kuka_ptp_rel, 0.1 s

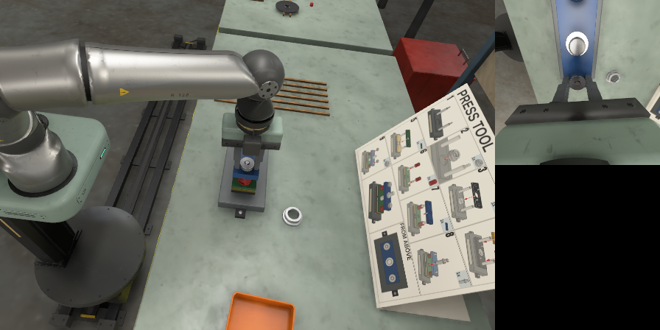R joints 49 40 71 87 -38 80 -70, 570 -36 126, 0 0 -100, 100 8 0, 31. Torso joints 405. Base. Camera 558 -449 649, 2 61 -79, 99 9 9

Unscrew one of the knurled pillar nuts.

PTP_REL {A1 0.83, A2 2.15, A3 3.06, A4 0.04, A5 -2.55, A6 1.55, A7 -11.01}
GRIP(21.0)
